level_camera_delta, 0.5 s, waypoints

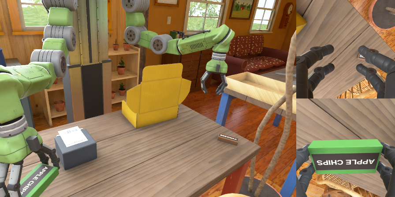R -258 417 371, 16 99 -3, 24 -1 97, 104, tips 18 -60 147, 18 60 148, -18 60 148, -18 -60 148. L 328 342 889, -1 100 -7, 98 0 -21, 39, tips 18 28 146, 18 -27 147, -18 -28 147, -18 28 147. Base. Camera 538, 3 41 91, 100 -7 0

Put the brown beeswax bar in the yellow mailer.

R506494506499502500485t500508501i500488501m500488501r500511501 L506503507499499500501t500500500i500500500m500500500r500500500 B507600383
